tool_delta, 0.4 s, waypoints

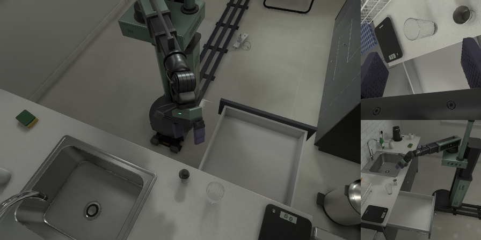R -18 676 333, 5 71 -70, -67 54 51, 94. Camera 1872, -6 86 51, 100 7 0

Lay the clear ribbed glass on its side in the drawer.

R487443513509511451500
